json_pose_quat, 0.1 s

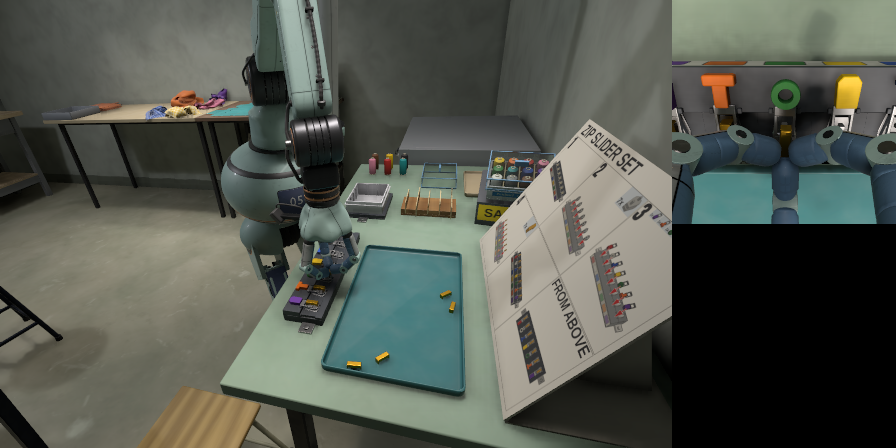R 408 -135 36, 0 0 -100, -17 99 0, 5, tips 0 -11 133, 10 7 133, -6 5 132. Base. Camera 878 -403 433, -75 46 -48, 56 82 -8
{"arm": {"position": [0.408, -0.135, 0.036], "rotation": [0.001, 0.084, -0.996, 0.001], "gripper": 0.005, "thumb": [0.000, -0.011, 0.133], "index": [0.010, 0.007, 0.133], "middle": [-0.006, 0.005, 0.132]}, "base": [0.000, 0.000, 0.000]}

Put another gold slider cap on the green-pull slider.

{"arm": {"position": [0.408, -0.135, 0.032], "rotation": [0.001, 0.094, -0.996, 0.001], "gripper": 0.000, "thumb": [0.000, -0.008, 0.131], "index": [0.007, 0.002, 0.130], "middle": [-0.005, 0.004, 0.131]}}
